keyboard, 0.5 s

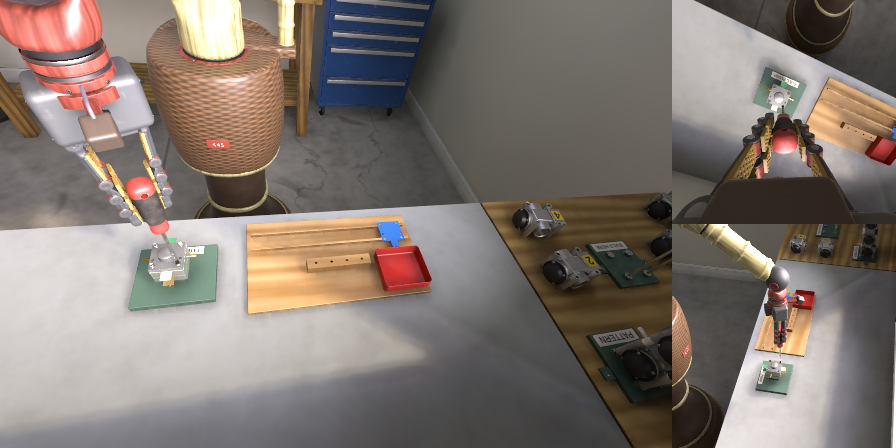R -221 349 298, 1 100 2, 81 -2 59, 31. Camera 601, 10 77 63, 99 -13 0

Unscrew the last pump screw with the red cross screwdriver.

> d2 f1 s3 q64 x9
